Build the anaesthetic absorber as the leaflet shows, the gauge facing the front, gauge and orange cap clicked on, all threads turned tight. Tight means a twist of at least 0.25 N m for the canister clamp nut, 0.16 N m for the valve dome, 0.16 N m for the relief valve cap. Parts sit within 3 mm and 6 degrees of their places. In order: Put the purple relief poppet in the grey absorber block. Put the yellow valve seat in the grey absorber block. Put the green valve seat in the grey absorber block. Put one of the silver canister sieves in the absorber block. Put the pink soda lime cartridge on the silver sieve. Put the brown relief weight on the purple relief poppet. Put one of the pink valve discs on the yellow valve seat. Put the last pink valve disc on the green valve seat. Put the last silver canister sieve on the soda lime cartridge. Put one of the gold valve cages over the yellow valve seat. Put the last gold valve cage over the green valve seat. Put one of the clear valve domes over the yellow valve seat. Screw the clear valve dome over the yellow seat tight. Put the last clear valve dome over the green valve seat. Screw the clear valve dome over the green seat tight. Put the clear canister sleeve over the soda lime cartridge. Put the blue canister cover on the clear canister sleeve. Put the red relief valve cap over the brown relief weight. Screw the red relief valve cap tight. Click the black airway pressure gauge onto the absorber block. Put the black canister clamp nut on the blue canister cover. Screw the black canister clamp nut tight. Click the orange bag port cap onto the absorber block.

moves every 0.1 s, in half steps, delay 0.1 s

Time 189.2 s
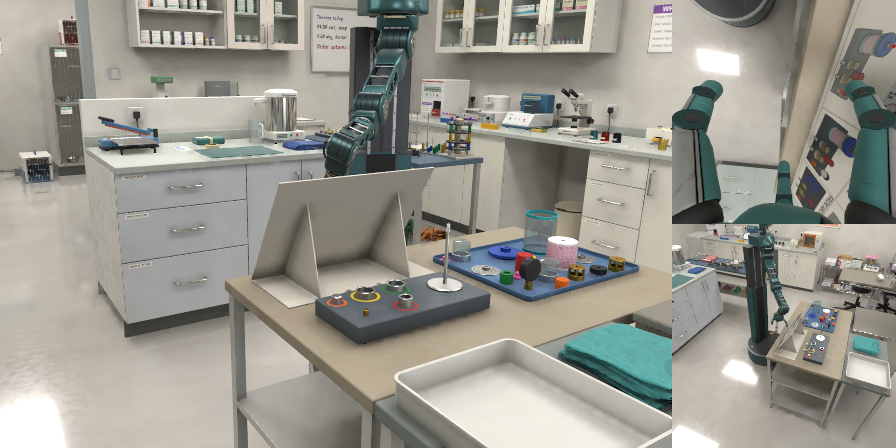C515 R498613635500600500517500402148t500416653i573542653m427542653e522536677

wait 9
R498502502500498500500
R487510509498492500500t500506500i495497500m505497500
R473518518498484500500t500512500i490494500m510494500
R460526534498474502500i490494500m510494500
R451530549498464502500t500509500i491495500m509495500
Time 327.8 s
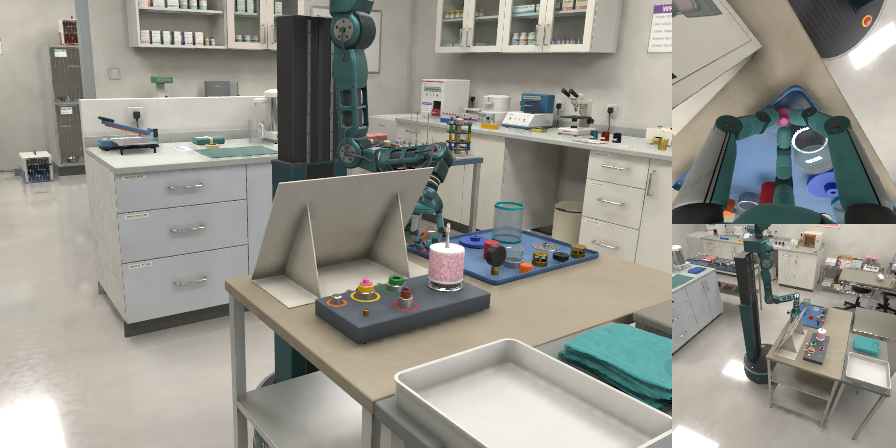C515 R558624644500600499561501579015t500484652i514508652m486508652e512568693

Rt500505500i497498500m504498500
Rt500501500i499500500m501500500
Rt500504498i496498498m505497497
Rt500506496i492495495m509495495
hold
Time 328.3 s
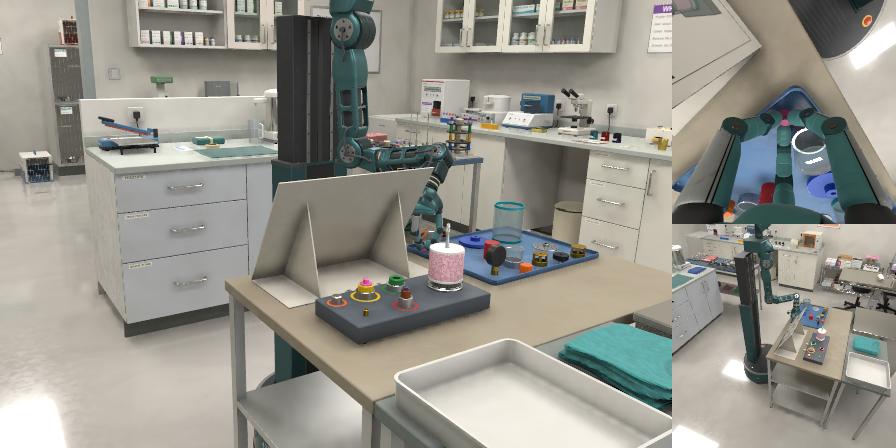C515 R558624644500600499561501579008t500489653i512507652m489506652e512568693

Rm507496496
R500498500
R500488500
R500474500502500500500
R504456498
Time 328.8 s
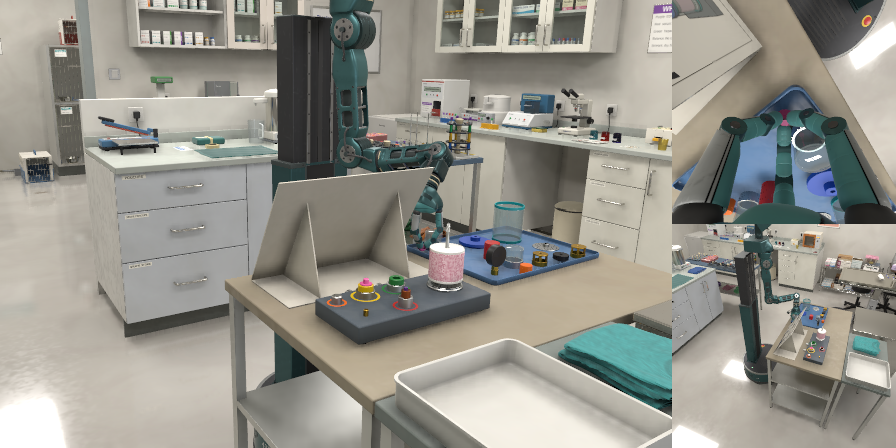C515 R558623644500600499561500579007t500489652i511506652m490506652e512569693

R510438495500498500500
R529426488500490500500
R549422479500482500500
R572432470500478500500
R588444465500474500500
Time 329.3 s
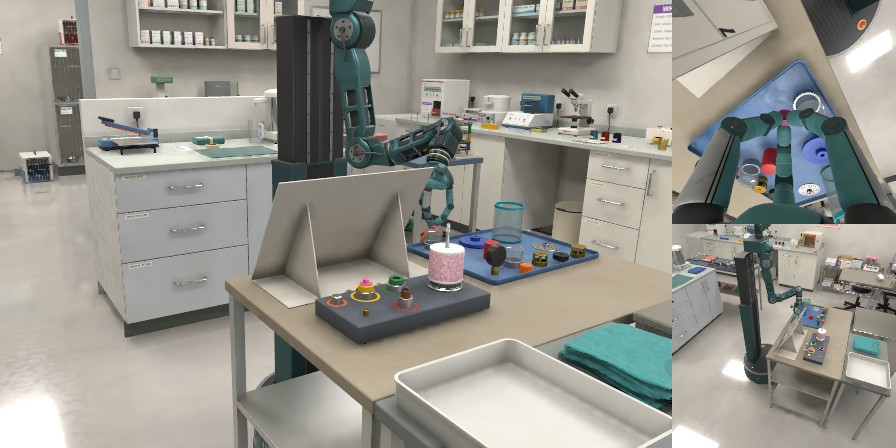C515 R565605641500600500554500584007t500489652i511506652m490506652e519568689

R598458464500470500500
R600468464500470500500
R599474460500472500500
R597476454500472500500
R590478441500474498500
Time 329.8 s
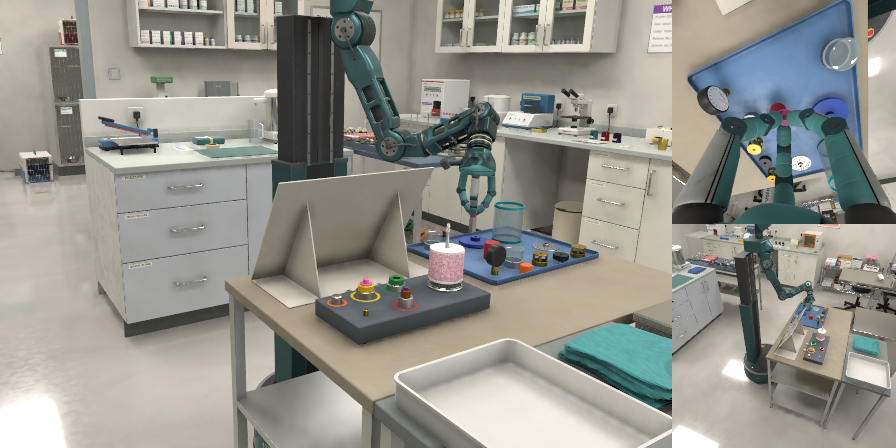C515 R589596632499600500533500595007t500489652i511506652m490506652e540561678

R574480426500478498500
R549480409500484498500
R522480399498492498500
R492480393
R470480394498502498500
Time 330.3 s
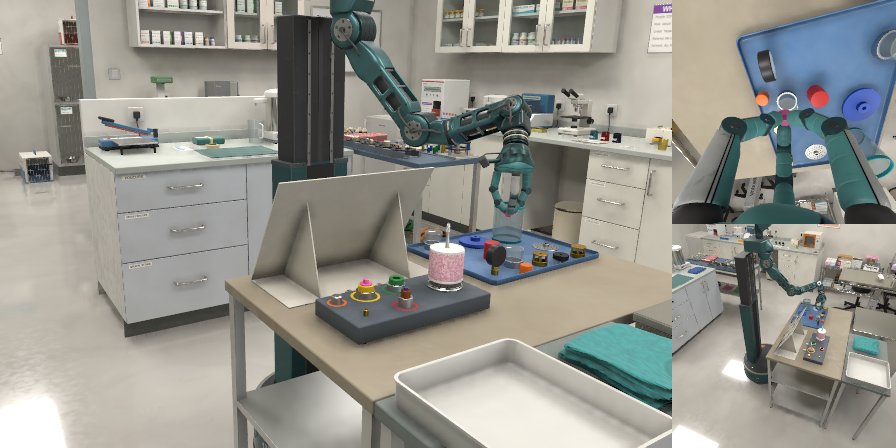C515 R605590608499600500515500599007t500489652i511506652m490506652e555548664

R454480399500506498500
R443480407500508498500
R433480412498510500500
R427480418498510500500
R420480425498510500500
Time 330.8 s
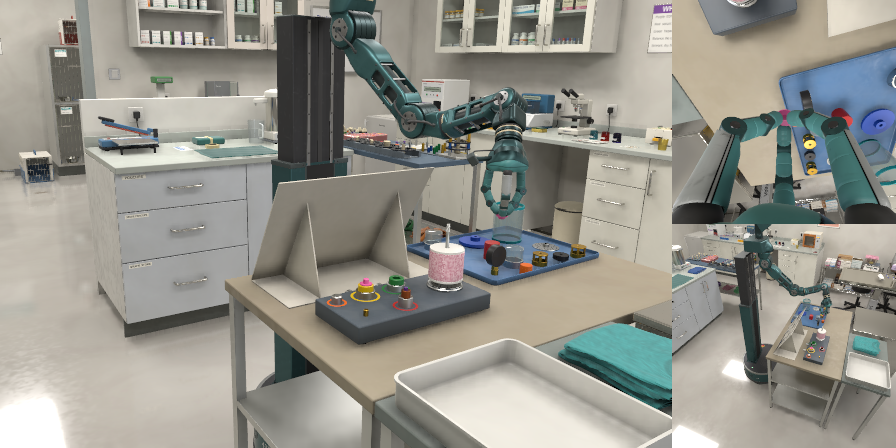C515 R591584583500600500522500598007t500489652i511506652m490506652e552541649

R416480429498512500500
R412480435500512500500
R409480439500512500500
R407478444500512500500
R403480448498512502500
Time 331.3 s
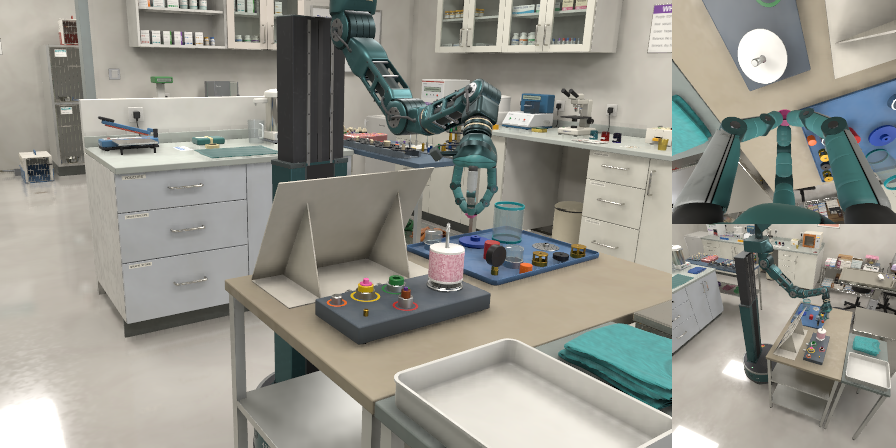C515 R568579565501600500532500595007t500489652i511506652m490506652e543538638

R401484454498512502500
R398488458500512500500
R396498464500512500500
R400514468500512500500
R415536477500512500500
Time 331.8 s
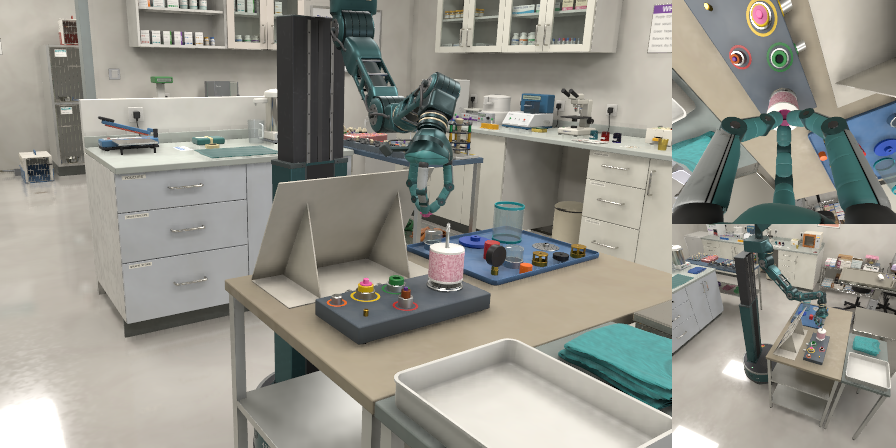C515 R541577553500600500542500591007t500489652i511506652m490506652e531536631

R439554484500508500500
R464576492
R484592497498502502500
R498592502
R502580502
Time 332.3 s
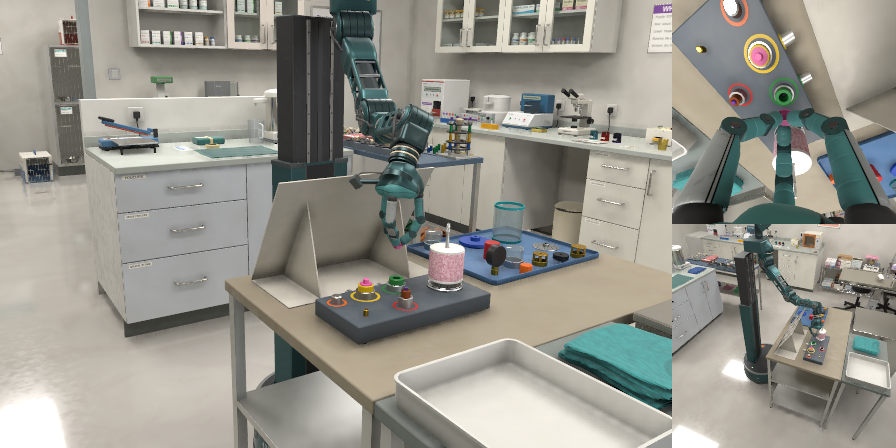C515 R529595550500600500547500588007t500489652i511506652m490506652e523538630

R502558500
R500540500500500500500
R500522500
hold
hold
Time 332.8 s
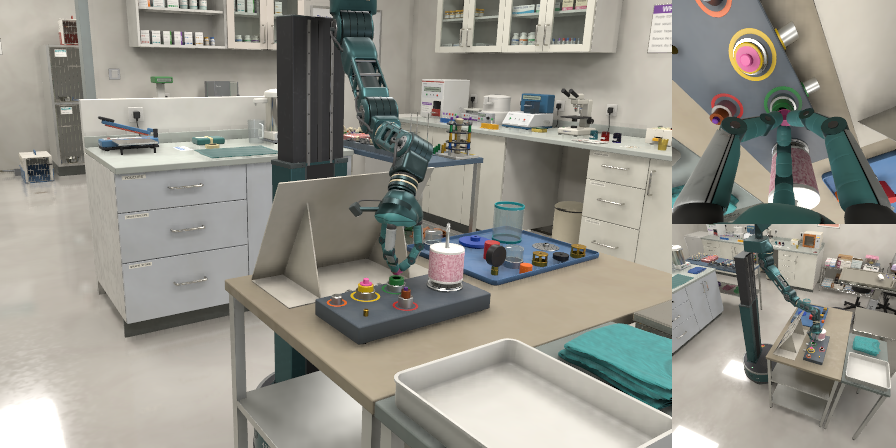C515 R529607551500600500547500588007t500489652i511506652m490506652e524536629

hold
R500502500
R500506500
R500508500
R500510500
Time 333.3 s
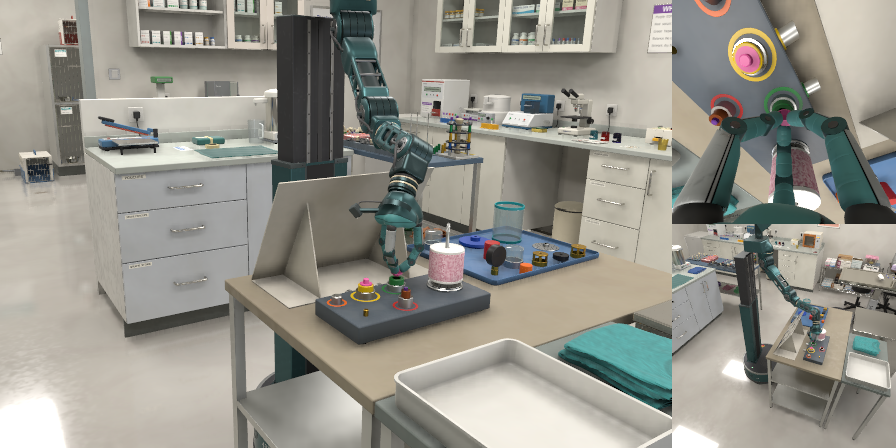C515 R529608551500600500547500588007t500489652i511506652m490506652e524536629

R500510500
R500508500
hold
hold
hold
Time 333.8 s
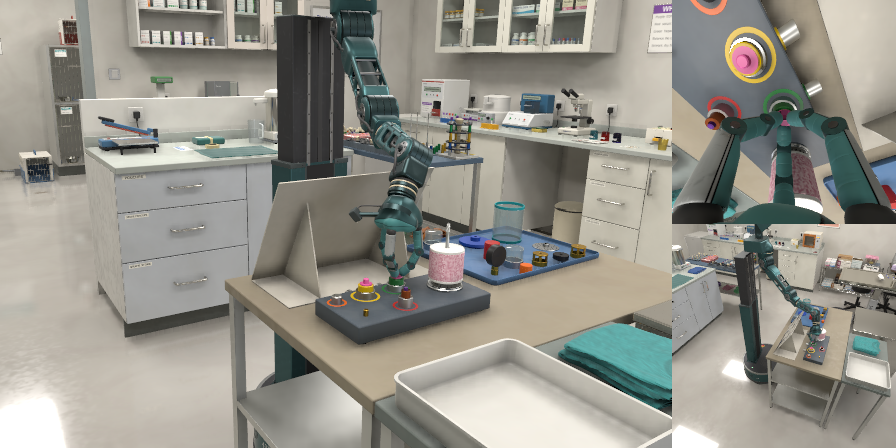C515 R529610551500600500547500588007t500489652i511506652m490506652e524535628

R500500500t500502499i497498498m504498498
Rt500499500i499500500m501500500
Ri501500500m499500500
Rt500499500i501501500m498501500
Rt500498500i502501500m498501500
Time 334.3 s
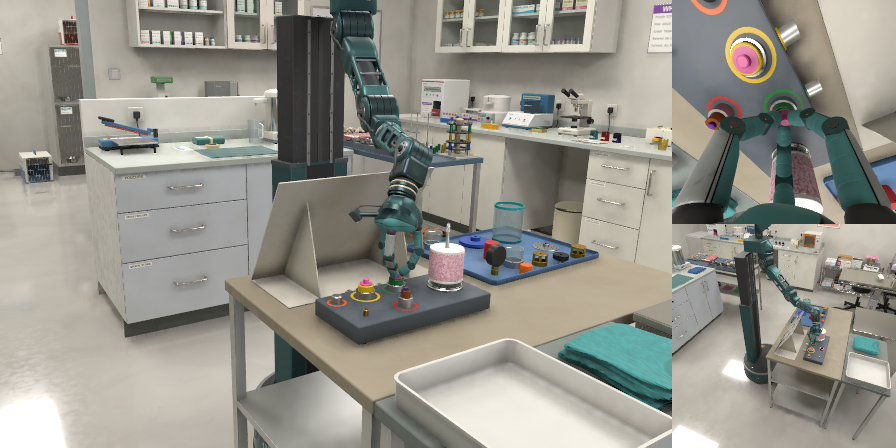C515 R529610550500600500547500588010t500487652i512507652m489507652e524535628

Rt500497500i503501500m497501500
Rt500496500m497502500
hold
Rt500497500
hold
R500490500
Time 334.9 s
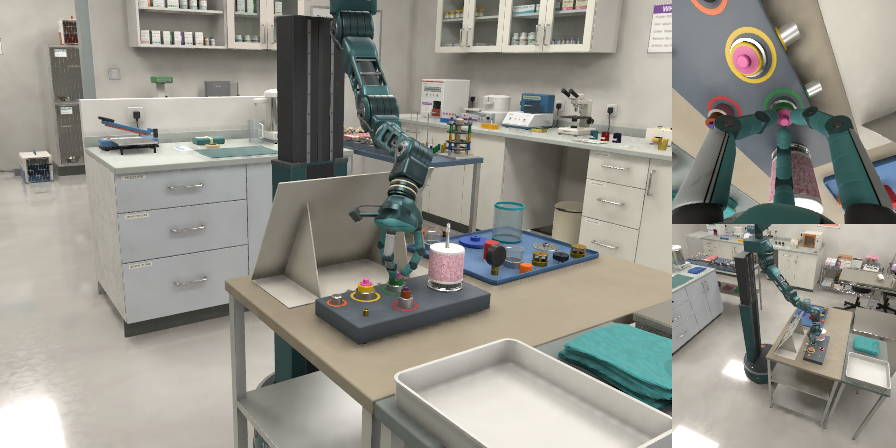C515 R529610550500600500547500588018t500483652i515509652m485509652e524535628

R500474500i501500500
R500456500
R500440500
R500438502m499500500
R500448502
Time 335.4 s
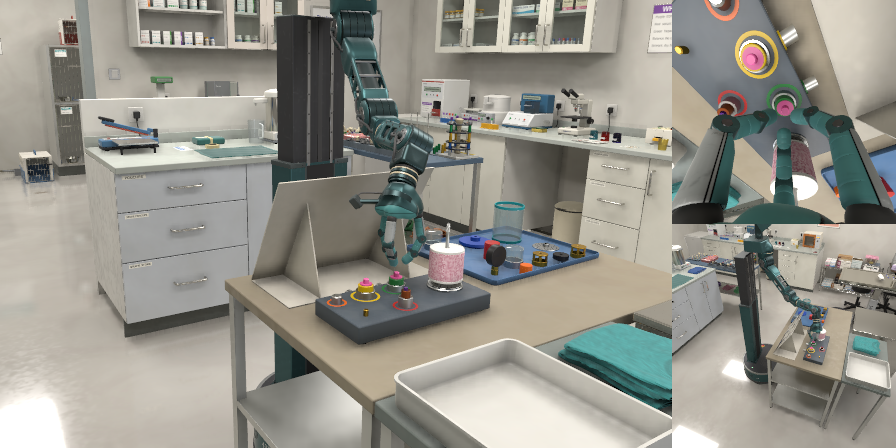C515 R529601550500600500547500588019t500482652i516509652m485509652e523538630

R500468500
R500486498
hold
R500500500
hold
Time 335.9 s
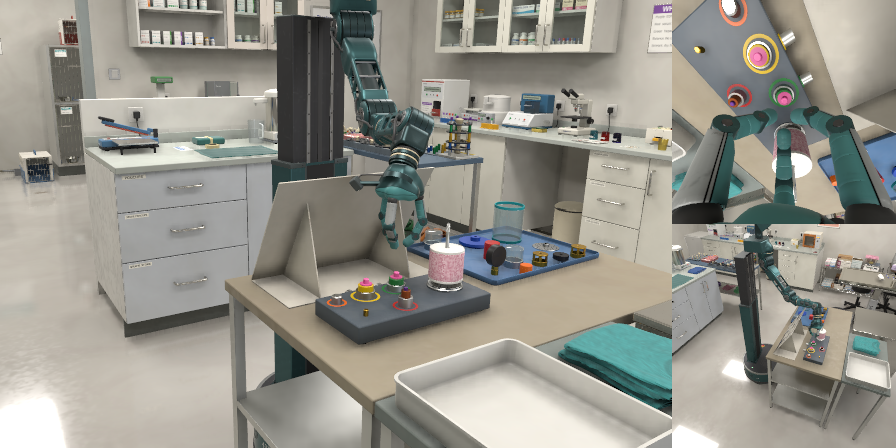C515 R529594550500600500547500588020t500482652i516509652m484509652e523538630

Rt500497501i503502501m497502501
Rt500481505i517510505m484510505
Rt500461506i537521506m463521506
Rt500448501i549528500m451528500
Rt500452496i543525496m457525496
Rt500468494m473515494
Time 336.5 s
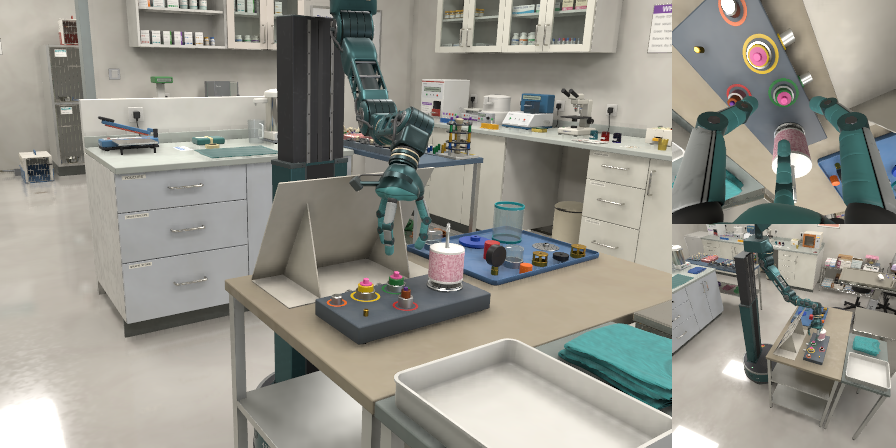C515 R529594550500600500547500588090t500447658i546527659m454527659e523538630

Ri512507496m488507496
hold
hold
Rt500501500
R500494500t500512500i496497500m505497500
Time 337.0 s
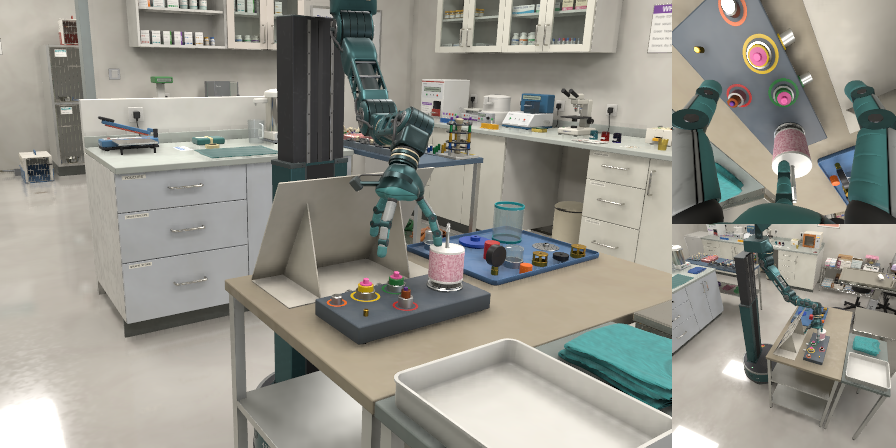C515 R529594550500600500547500588148t500415652i573542653m427542653e523538630

R500482500t500514500i491495500m509495500
R502466500i490494500m509495500
R504450500t500507499i491495499m509495499
R512444507500496500500t500505500i491495500m509495500
R525446514500492500500t500505500i490494500m509495500
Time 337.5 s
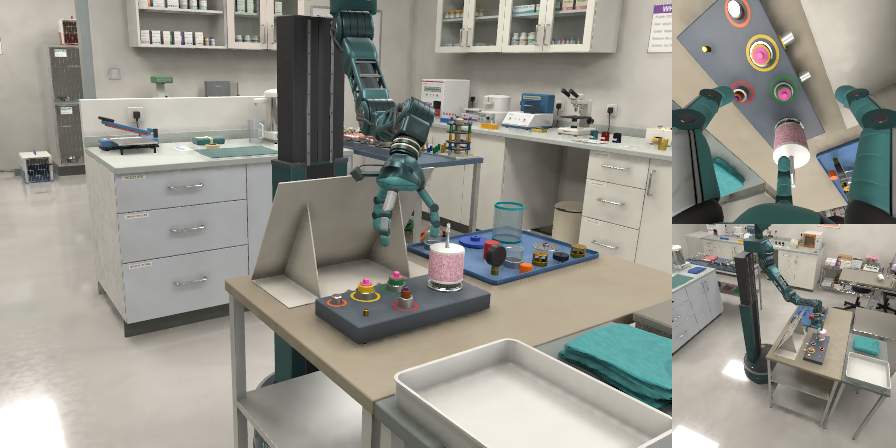C515 R530587550500600500547500588126t500429652i562536653m437536653e523537630

R543456521500488500500t500505500i490494500m510494500
R558466529500482500500t500506500i490494500m509495500
R572482536502478500500t500507500i490494500m509495500
R578494541502476500500t500508500i490494500m510494500
R578504543500476500500t500508500i490494499m510494500
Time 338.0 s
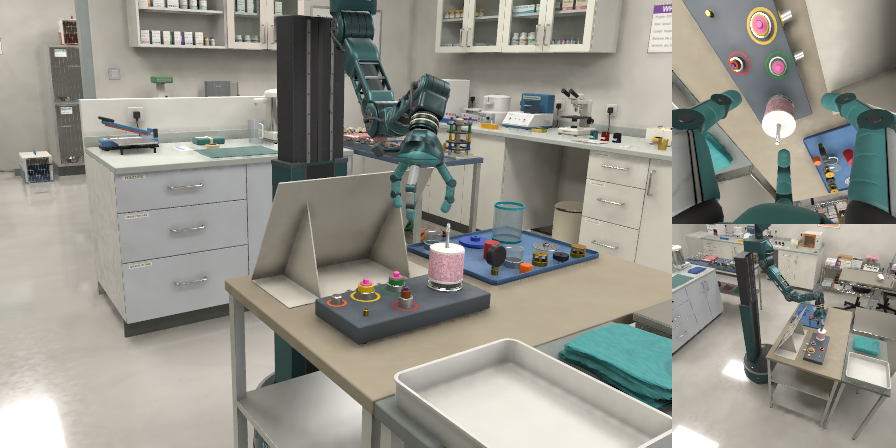C515 R540577556500600499537501593102t500437652i549528653m450529653e529539633

R578512545500476500500t500508500i490494494m510494496
R575518546500476500500t500508500i490494489m510494491
R575518546500476498500t500509500i489494485m510494487
R573520548502474498500t500512495i490494489m510494487
R573520548502474500500t500512491i490494494m510494491
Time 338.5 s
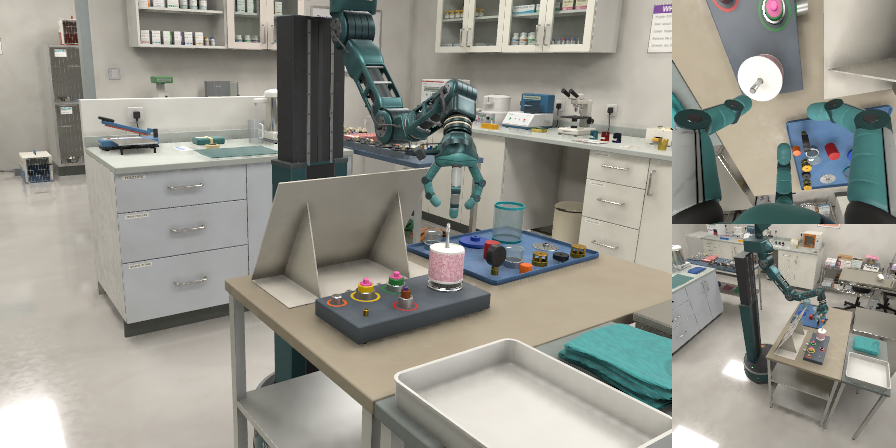C515 R563580569500600499513501599066t500451652i531518643m467519645e536544642

R571520550500476500500t500511488i492495498m509495496
R571518550500476500500t500511488i496498499m507496499
R571520552500474500500t500510492i497498500
R569520554500474498500t500508496
R569520556500474498500t500506499
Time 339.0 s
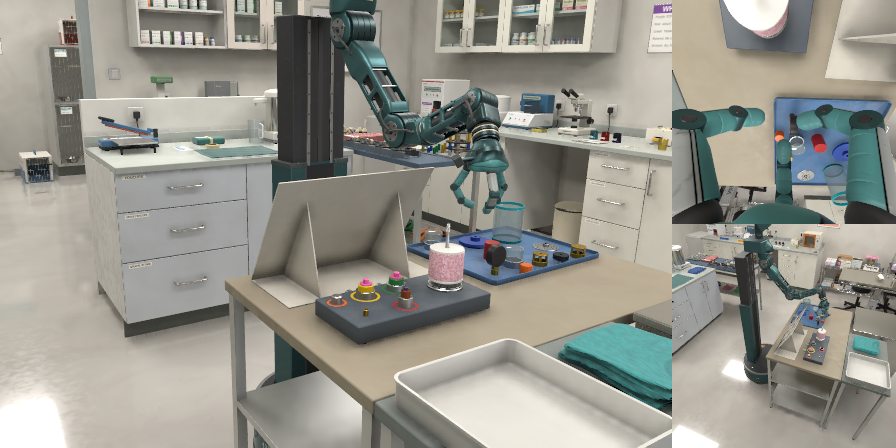C515 R582585582499600500489500599036t500469637i521512636m479512637e543548650

R567520558500476500500t500505500
R567520558500476500500t500495502i497498498m503498498
R565518558500474498500t500502500i500500499m500500499
R565518558502474498500i501500500m499500500
R562520562502474500500
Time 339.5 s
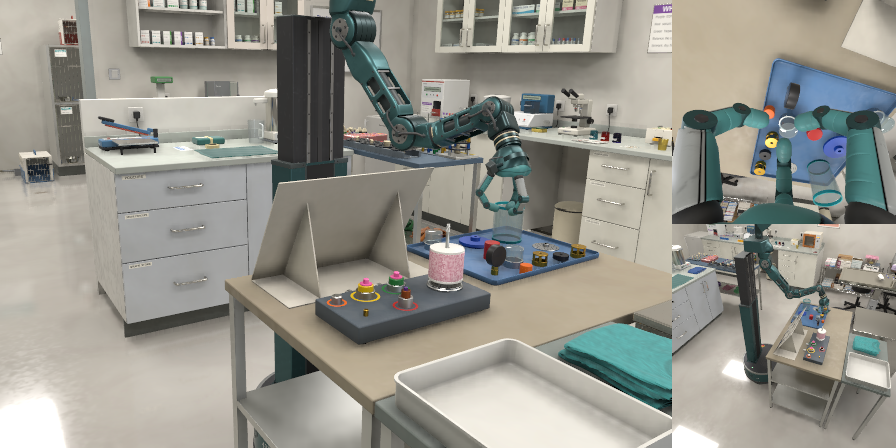C515 R600590597500600499466501594031t500472638i519511636m481511635e548550658

R562520562500476500500
R560520564500476500500
R560520564500474498500
R558518566500474498500
R556520565500476500500
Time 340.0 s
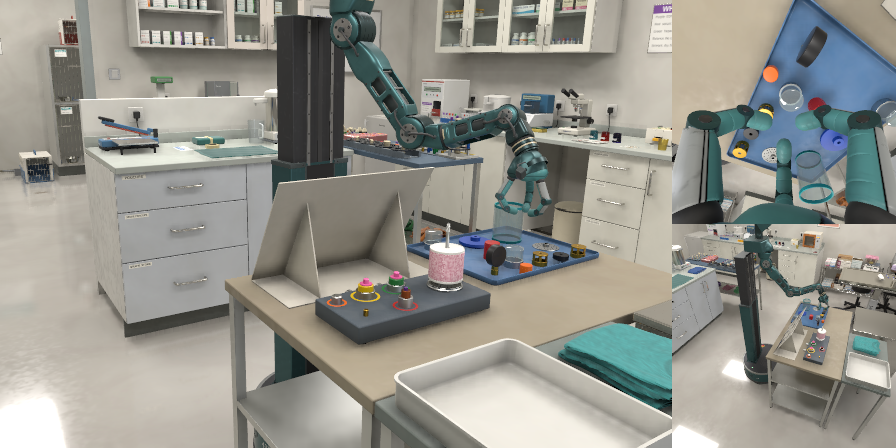C515 R617596614500600500445500584030t500476637i520512636m480512636e553550665

R556520565500476500500
R556518567500474500500
R556518569500474498500
R554518569502476498500
R550520571502476500500
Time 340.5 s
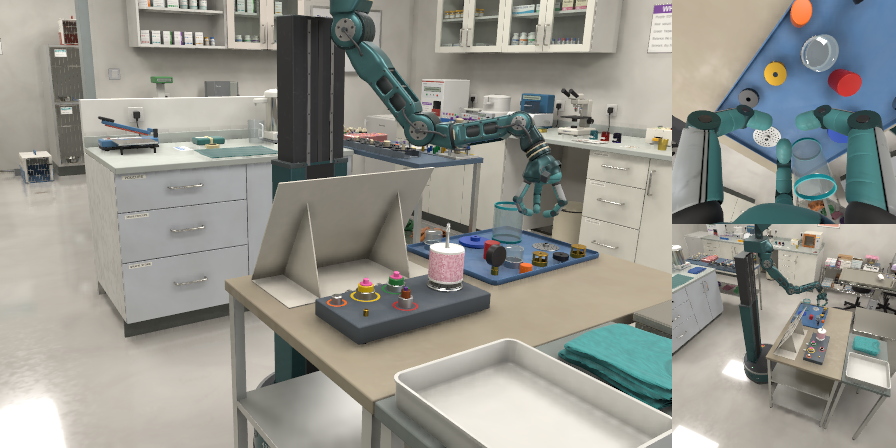C515 R632601632500600500427500569030t500476637i520512636m480512636e559548672

R548518569500476500500
R546518567500478498500
R541516560500482498500
R533512550500484498500
R524510539500486500500
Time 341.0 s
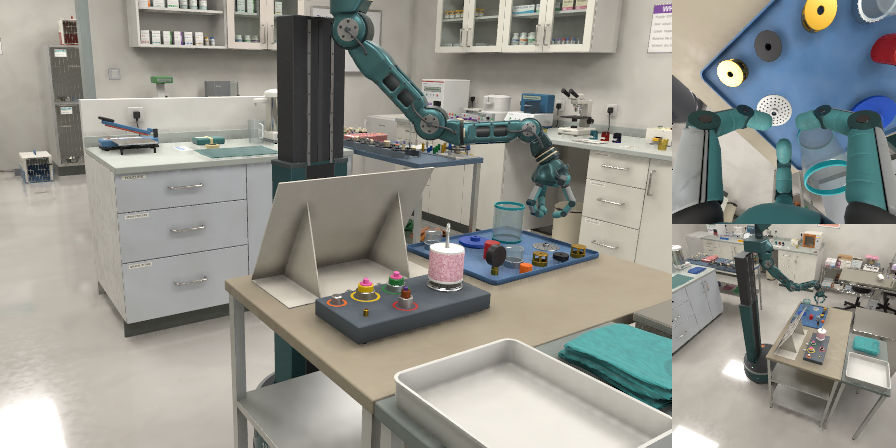C515 R644606650500600500415500552030t500476637i520512636m480512636e566545678

R518506531500490500500
R511504519
R504502508502498498500
hold
R500500498500500500500
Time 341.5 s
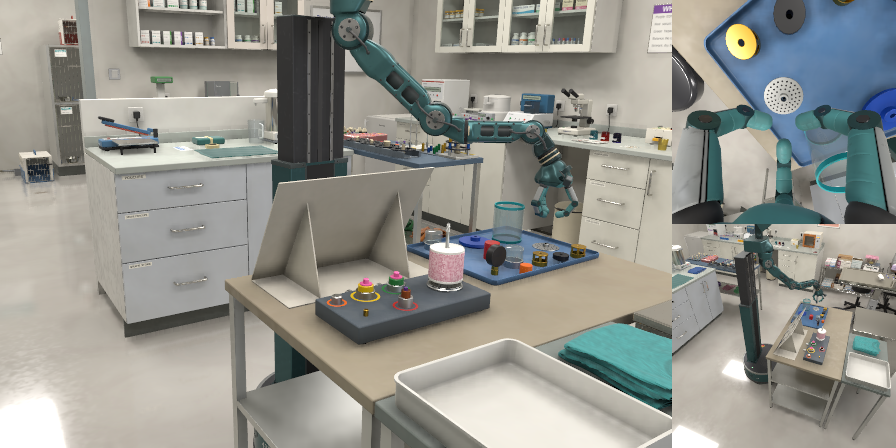C515 R649608657500600500411500545030t500476637i520512636m480512636e569542680

hold
hold
hold
R500504500
R500516500e500518500
R500534500e498538500
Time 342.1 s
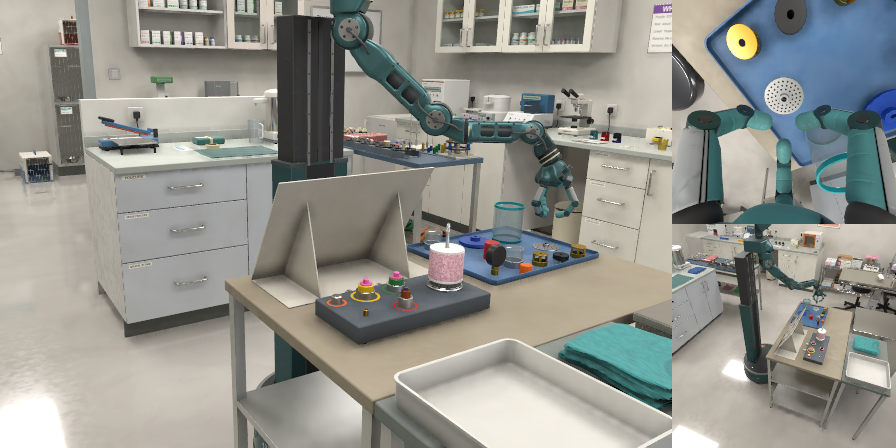C515 R649608657500600500411500545030t500476637i520512636m480512636e569542680

R498548500e498548500
R500550500e500544500
R500548500e500542500
R500538500e500542500
R500520500e498534500
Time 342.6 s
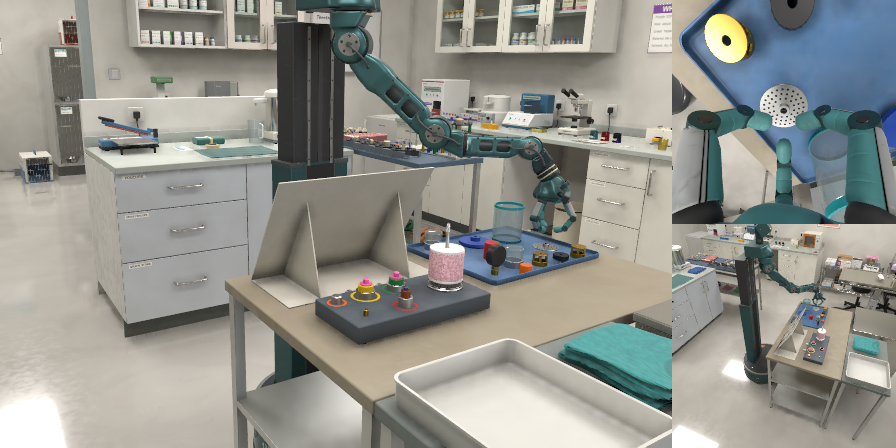C515 R649620657500600500411500545030t500476637i520512636m480512636e569553680

R500506500
hold
hold
hold
R500502500
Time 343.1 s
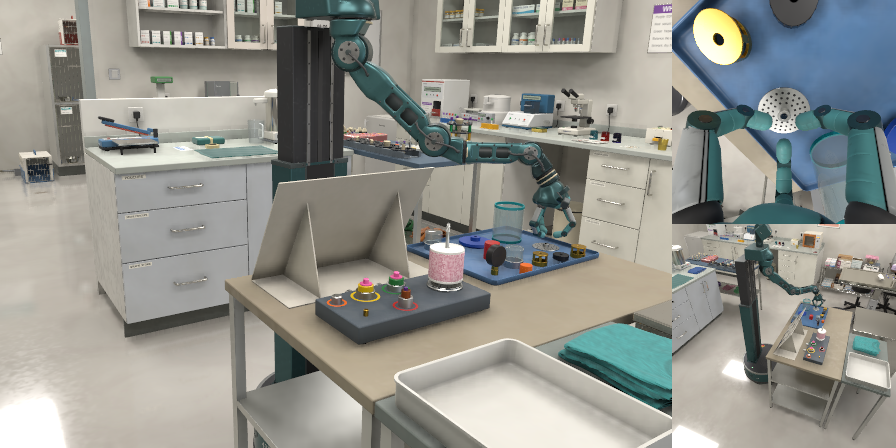C515 R649622657500600500411500545030t500476637i520512636m480512636e569557680

R498508500
R498518498
R498530498
R500534500t500503500i498499500m502499500
R500528500t500505500i496498500m504498500
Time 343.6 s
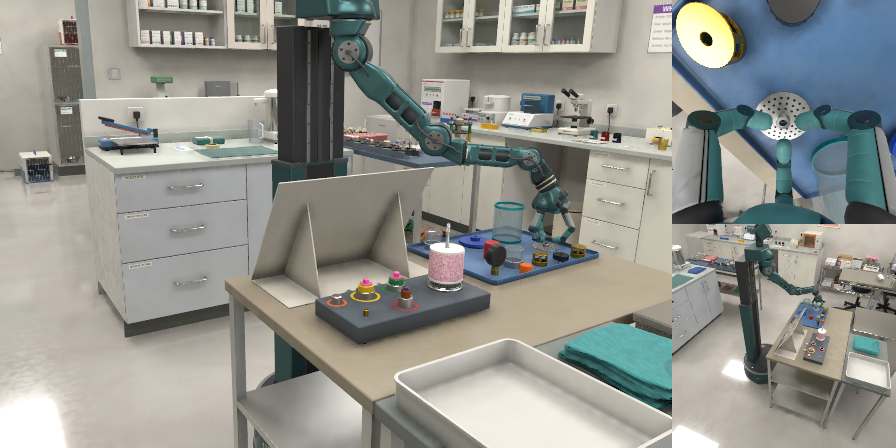C515 R648627657500600500411500546030t500477637i520512636m480512636e569557680

R500518500
Rt500504500i496498500m504498500
R500502500t500504500i496498500m504498500
Ri496498500m504498500
Rt500504500i496498500m504498500
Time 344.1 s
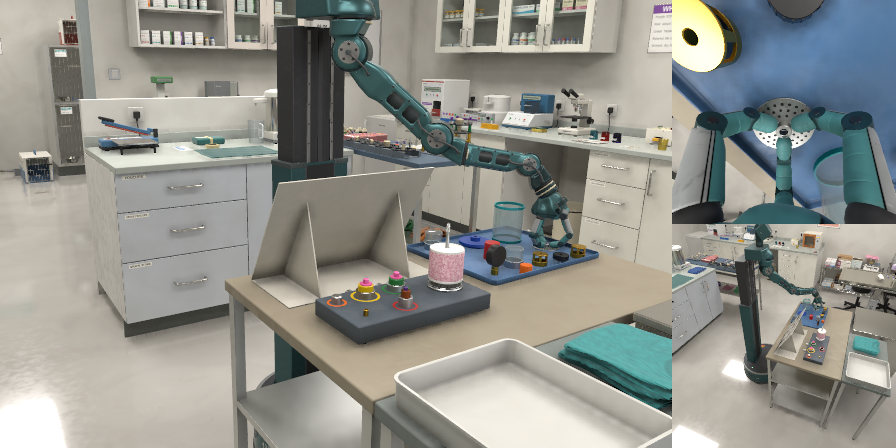C515 R648630657500600500411500545017t500483636i515509636m485509636e571555680

Rt500504500i496498500m500500501
Rt500500499i499499499m501499499
Rt500501498i497498497m504498497
Ri496498496m505497496
Rt500503498i496498497m505497497
Ri496498498
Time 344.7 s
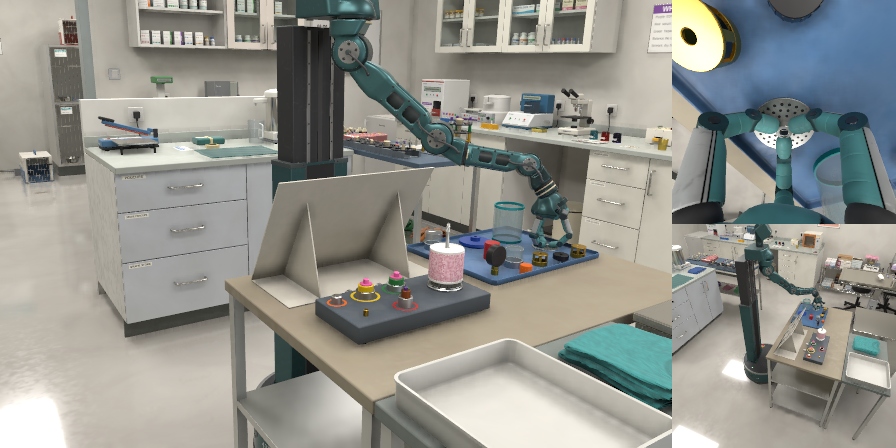C515 R648630657500600500411500545013t500485636i513507636m487508636e571555680

R500498500
R498484498
R496466496500502500500
R487448485500508500500
R476436473500514500500
R461434456500522500500
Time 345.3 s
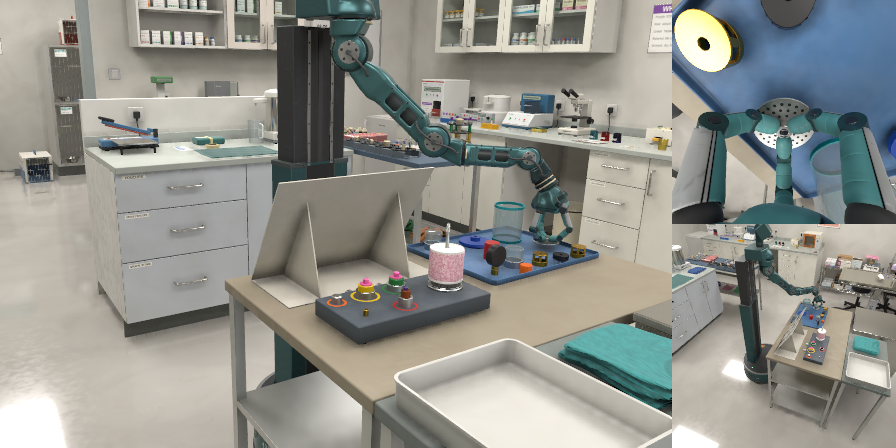C515 R647624656500600500412500548013t500485636i513507636m487508636e568558680

R447438441500528500500
R438448432500534500500
R436458428500536502500
R436466426500538502500
R436470428500538502500
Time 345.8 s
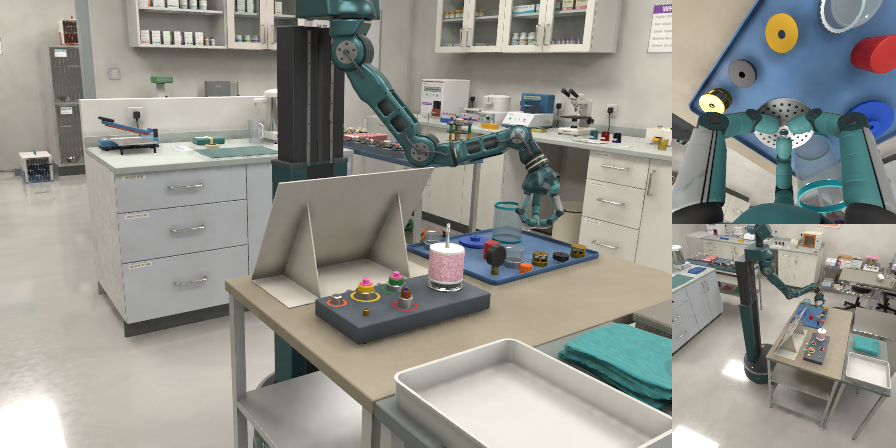C515 R633609641501600500428501569013t500485636i513507636m487508636e560564675

R434474428500538502500
R434474428500536502500
R434474428500536500500
R436474428500538500500
R434474426500538502500
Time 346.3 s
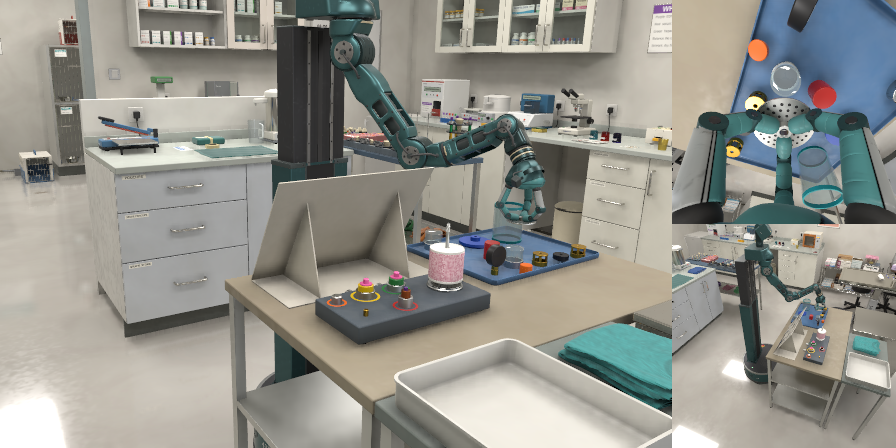C515 R616602621501600500455500589013t500485636i513507636m487508636e554566668

R436472426500536502500
R436472428500536502500
R434474428500536500500
R434474428498538500500
R434474428498538502500
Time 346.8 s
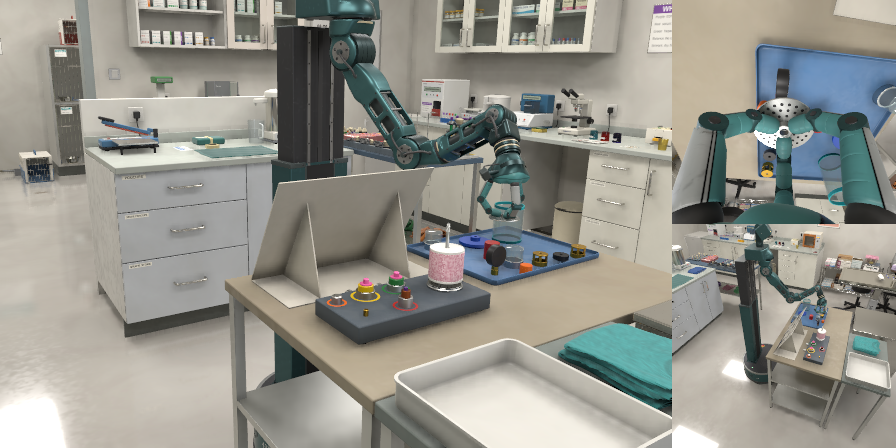C515 R598595602501600501488500599013t500485636i513507636m487508636e550563658

R436474428500536502500
R436474428500536500500
R436474428500536500500
R434474428500538502500
R434472428500538502500
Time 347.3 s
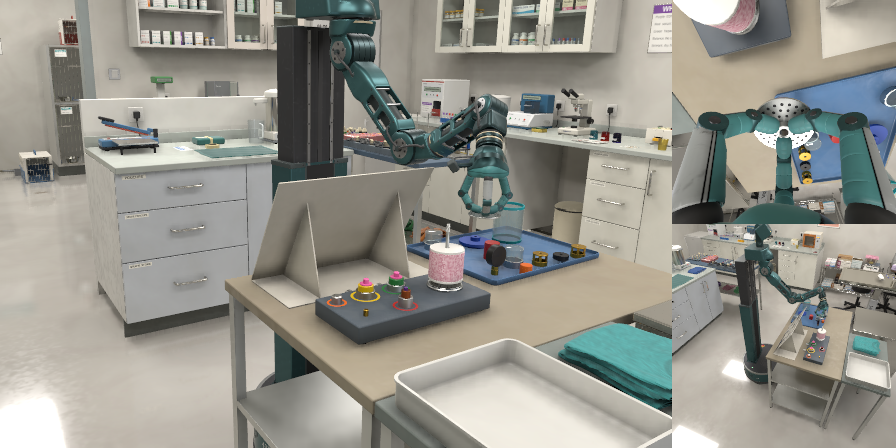C515 R581588583501600500522500597013t500485636i513507636m487508636e547557646

R434474430500536500500
R436478430498536500500
R438484432498534500500
R445492439500530502500
R455500451500526502500
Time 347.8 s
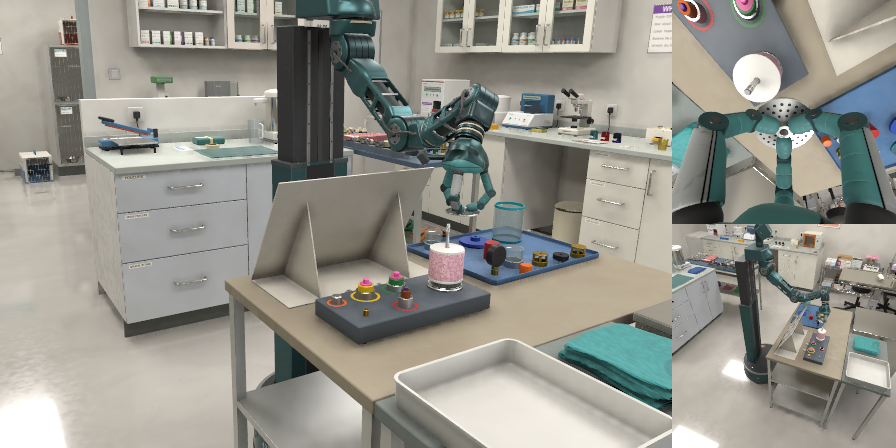C515 R565582565501600500551500586013t500485636i513507636m487508636e543546633

R470510466498518500500
R481516479498512500500
R492512492
R498504498
hold
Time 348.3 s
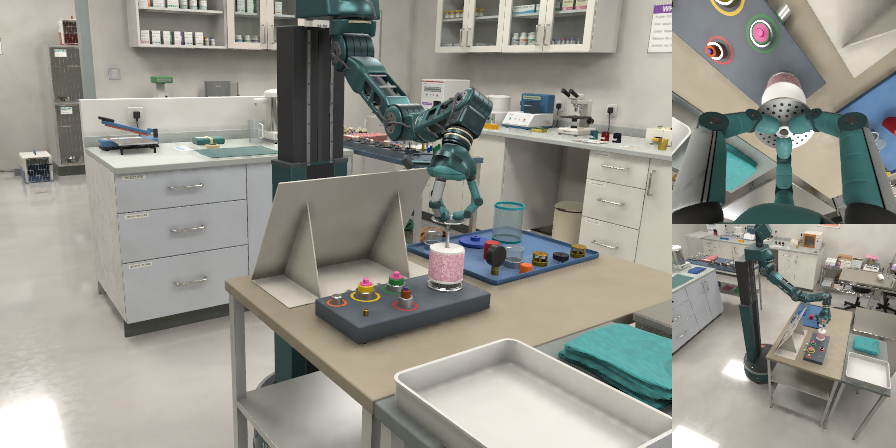C515 R556584555500600500566500575013t500485636i513507636m487508636e540540627

hold
R500502500
R500506500
R502510500
R502510500
R500508500
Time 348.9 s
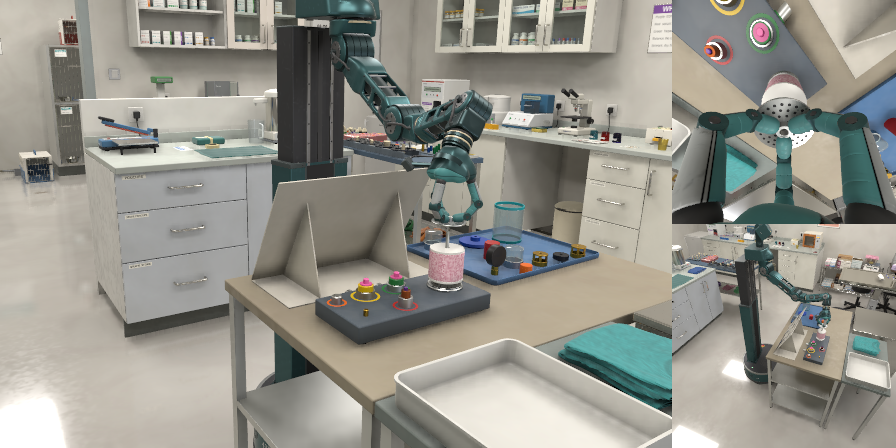C515 R556586555500600500566500575013t500485636i513507636m487508636e540540627

R500506500
R500504500
hold
hold
R500506500
